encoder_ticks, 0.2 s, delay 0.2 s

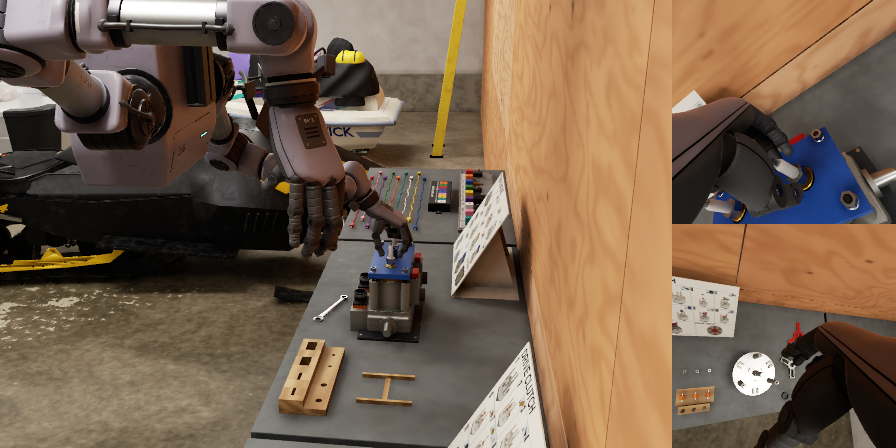R joints 1 118 97 -71 82 -137, 377 -456 1452, -40 23 -89, 71 -54 -46, 96, tips 15 -12 123, 26 105 124, 5 106 125, -16 106 122, -40 102 103. L joints -20 48 98 35 -40 18, 402 524 1015, 0 0 -100, -99 -10 0, 31, tips 15 -24 124, 23 -70 126, 5 -70 125, -11 -40 66, -27 -38 60. Torso joints 698. Base. Camera 574 -1330 1753, -16 93 -33, 99 16 -2
2056,3394,3154,1245,2981,485,96,15,-12,123,26,105,124,5,106,125,-16,106,122,-40,102,103,1825,2596,3166,2449,1591,2256,31,15,-24,124,23,-70,126,5,-70,125,-11,-40,66,-27,-38,60,698,0,0,2048

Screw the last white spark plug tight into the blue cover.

2056,3393,3154,1245,2981,486,96,15,-12,123,26,105,124,5,106,125,-16,106,122,-40,102,103,1854,2505,3149,2241,1519,2473,24,15,-29,124,22,-64,125,5,-66,125,-11,-40,66,-27,-38,60,698,0,0,2048
